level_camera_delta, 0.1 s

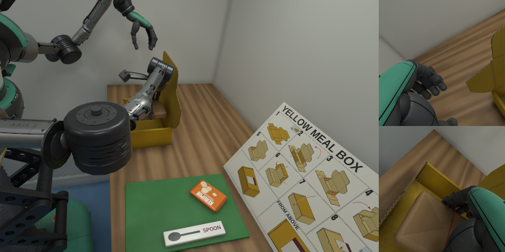R -100 431 687, 0 100 -1, -33 1 95, 86, tips 14 -1 125, 21 101 126, 4 99 126, -12 99 122, -28 97 106. L -160 277 938, 7 98 -20, -95 0 -32, 45, tips 15 -16 124, 21 -77 125, 4 -77 125, -13 -77 122, -27 -79 109. Base. Camera 1350, 8 58 81, 99 -13 0

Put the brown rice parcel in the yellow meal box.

R492503531501500499485t500525500i499486503m500494500r500496501l500502500 L500500500500500500499t501500500i500500500m499500500r500500500l500500500 B500500500
